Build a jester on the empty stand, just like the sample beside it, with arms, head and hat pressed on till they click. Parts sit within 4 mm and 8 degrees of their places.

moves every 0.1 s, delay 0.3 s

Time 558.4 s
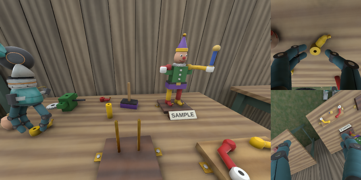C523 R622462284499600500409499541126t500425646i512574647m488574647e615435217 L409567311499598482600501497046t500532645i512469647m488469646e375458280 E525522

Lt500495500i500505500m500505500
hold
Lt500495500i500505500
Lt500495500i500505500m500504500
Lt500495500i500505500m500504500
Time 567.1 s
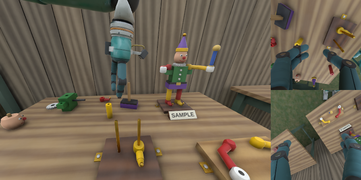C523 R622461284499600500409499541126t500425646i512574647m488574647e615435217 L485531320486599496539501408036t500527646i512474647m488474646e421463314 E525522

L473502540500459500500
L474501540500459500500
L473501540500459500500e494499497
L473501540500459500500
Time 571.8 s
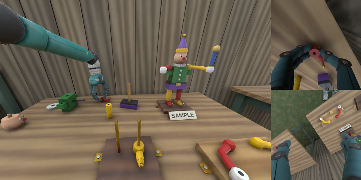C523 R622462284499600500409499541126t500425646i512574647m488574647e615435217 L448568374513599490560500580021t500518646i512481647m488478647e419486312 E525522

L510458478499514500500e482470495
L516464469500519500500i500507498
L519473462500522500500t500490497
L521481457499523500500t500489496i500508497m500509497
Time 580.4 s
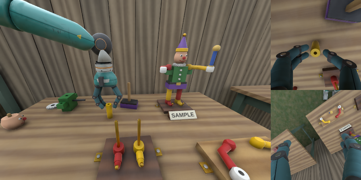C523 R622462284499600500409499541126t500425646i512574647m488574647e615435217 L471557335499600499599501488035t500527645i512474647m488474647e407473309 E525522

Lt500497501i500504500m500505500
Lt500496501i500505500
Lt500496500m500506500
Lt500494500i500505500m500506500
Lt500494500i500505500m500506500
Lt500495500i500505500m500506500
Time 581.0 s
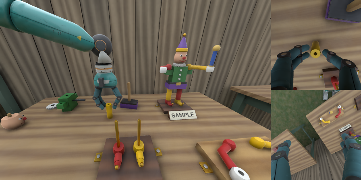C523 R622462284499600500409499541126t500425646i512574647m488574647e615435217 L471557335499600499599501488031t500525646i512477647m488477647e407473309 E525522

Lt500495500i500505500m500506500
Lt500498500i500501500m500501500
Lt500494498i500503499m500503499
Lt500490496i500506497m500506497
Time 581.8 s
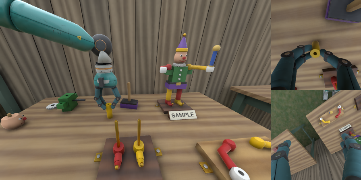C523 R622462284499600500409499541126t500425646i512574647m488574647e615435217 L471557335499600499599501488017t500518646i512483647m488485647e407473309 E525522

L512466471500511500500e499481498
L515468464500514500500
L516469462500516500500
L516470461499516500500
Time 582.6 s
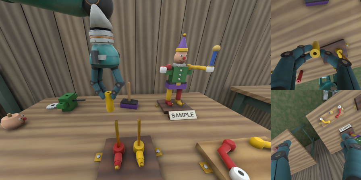C523 R622462284499600500409499541126t500425646i512574647m488574647e615435217 L480534316499600500593501463015t500517645i512483647m488485646e407462308 E525522

L513477467499511501500
L510494477499507501500e517492504
L506509487e510501504
L502511494
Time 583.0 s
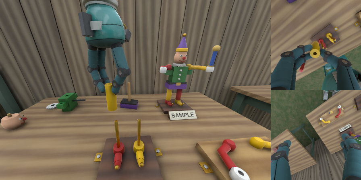C523 R622462284499600500409499541126t500425646i512574647m488574647e615435217 L487521299499600499581500442015t500517645i512483647m488485646e413457310 E525522

L500505498500500499500
hold
hold
L501504500502500500500
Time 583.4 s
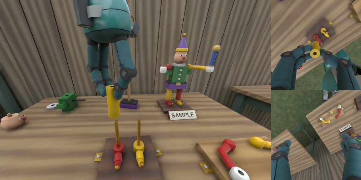C523 R622462284499600500409499541126t500425646i512574647m488574647e615435218 L490521292498600499578501437015t500517645i512483647m488485646e419456312 E525522

L502508500503500500500
L501508499
L500506500501500500500
L499506500
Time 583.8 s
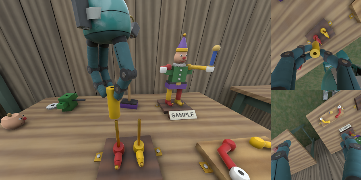C523 R622461284499600500409499541126t500425646i512574647m488574647e615435217 L490522293499600500577501437015t500517645i512483647m488485646e419456312 E525522

L500508500
L500513500
L500520500i500510496
L500525500
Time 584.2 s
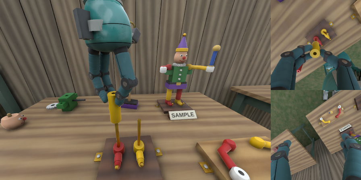C523 R622461284499600500409499541126t500425646i512574647m488574647e615435217 L490525292499600502577502437015t500517645i512483647m488485646e419458312 E525522

L500527500
L500527500
L500527500
L500524500e502512501
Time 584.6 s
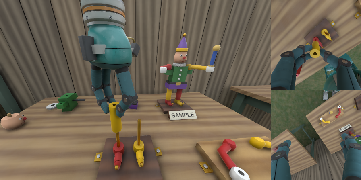C523 R622462284499600500409499541126t500425646i512574647m488574647e615435217 L490533292499600502577502437015t500517645i512483646m488485646e420463313 E525522

L500519500e501508501
L500510500
hold
L500500500
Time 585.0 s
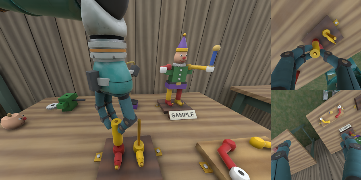C523 R622462284499600500409499541126t500425646i512574647m488574647e615435217 L490545292499600502577502437015t500517645i512483646m488485646e421469314 E525522

hold
Lt500492497i500507498m500505499
Lt500497499i500503499m500502499
Lt500501500i500499500m500499500
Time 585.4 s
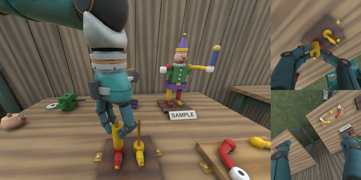C523 R622462284499600500409499541126t500425646i512574647m488574647e615435217 L490547292499600502577502437015t500517645i512483646m488485646e422471314 E525522

Lt500502500i500498500m500498500
Lt500503500i500497500m500497500
Lt500504500i500496500m500496500
Lt500512500i500487500m500486500
Lt500519500i500481500m500480500
Lt500516500i500485500
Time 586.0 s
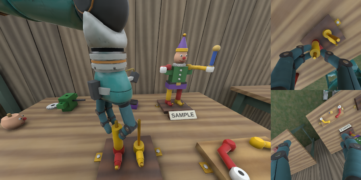C523 R622462284499600500409499541126t500425646i512574647m488574647e615435217 L490547292499600502577502437021t500520646i512480646m488482646e422471314 E525522

hold
hold
hold
L500497500
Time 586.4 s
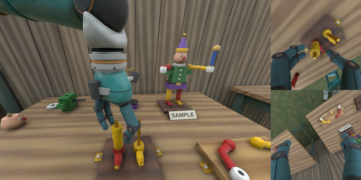C523 R622462284499600500409499541126t500425646i512574647m488574647e615435217 L490547292499600502577502437056t500537646i512464647m488465647e422471314 E525522

L499484501
L496469502
L486461508
L474462515
L464472522499500500500
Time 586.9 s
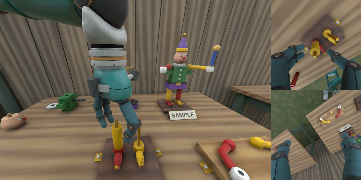C523 R622462284499600500409499541126t500425646i512574647m488574647e615435217 L490544292499600502577502437059t500539646i512462647m488462646e421469314 E525522

L457482527
L455487529499500500500
L455488529
L455488529
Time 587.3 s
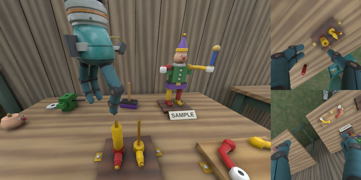C523 R622462284499600500409499541126t500425646i512574647m488574647e615435217 L480529298499600502577502437060t500539646i512462647m488462646e407459308 E525522

L454488529499500501500
L455488529
L456489529
L460490526500500500500
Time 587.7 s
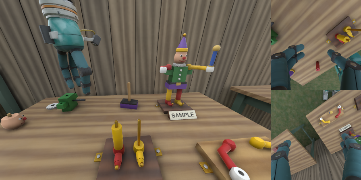C523 R622462284499600500409499541126t500425646i512574647m488574647e615435217 L460524310500600501577501437060t500539646i512462647m488462646e388454294 E525522

L467492521
L481496512
hold
L500500500
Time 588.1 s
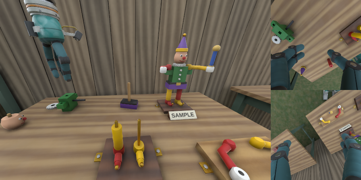C523 R622462284499600500409499541126t500425646i512574647m488574647e615435217 L441519322500600499578500437060t500539646i512462647m488462646e379451282 E525522

hold
B500500501
B501500510
B502501527
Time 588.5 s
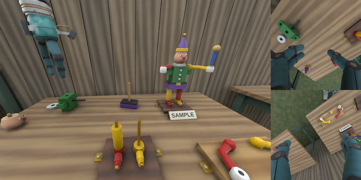C523 R622462284499600500409499541126t500425646i512574647m488574647e615435217 L436518325500600499578500437060t500539646i512462647m488462646e378450280 E525522

B503501545
B504502557
B504502560
B504502556
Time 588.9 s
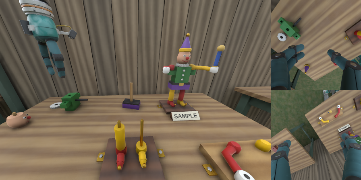C523 R622462284499600500409499541126t500425646i512574647m488574647e615435218 L436518325499600499578500437060t500539646i512462647m488462646e377450280 E525522

B503501546
B502501530
hold
hold
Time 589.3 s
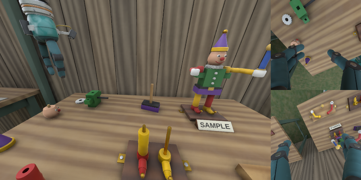C523 R622462284499600500409499541126t500425646i512574647m488574647e615435217 L436518325500600499578500437060t500539646i512462647m488462646e378450280 E525522

hold
hold
hold
R485506500t500501500i500499500m500499500e501498493
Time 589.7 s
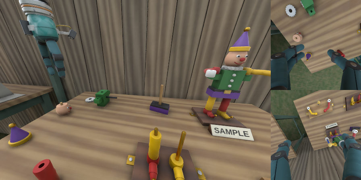C523 R622462284499600500409500541126t500425646i512574647m488574647e615435217 L436518325500600499578500437060t500539646i512462647m488462646e378450280 E525522

R470513499500499500500t500510500i500490500m500490500e502496490
R459518498500497500500t500512500i500488500m500488500
R454522498500494501500t500511500i500489500m500489500
R451523498500490501500t500508499i500490499m500490499
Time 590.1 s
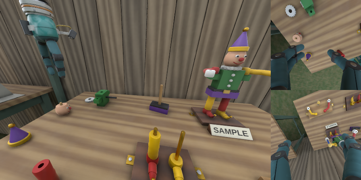C523 R620463284500600500409499541126t500425646i512573647m488573647e615435216 L436518325499600499578500437060t500539646i512462647m488462646e378450280 E525522

R451523498500488501500t500506500i500489500m500489500
R450523498500486501500t500506500i500489500m500489500
R450523498500484501500t500506500i500488500m500488500
R451523498500484500500t500507500i500489500m500489500
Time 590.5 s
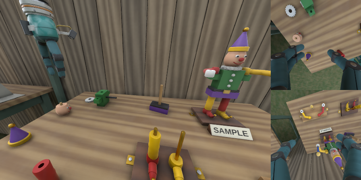C523 R601471283500600500406500533104t500439646i512559647m488559647e617436214 L436518325499600499578500437060t500539646i512462647m488462646e378450280 E525522

R451523498500484500500t500508500i500489500m500489500e492501518
R451522498500484501500t500508500i500488500m500488500e491501519
R451522498500484501500t500509500i500488500m500488500e489502522
R451523498500484501500t500509500i500488500m500488500
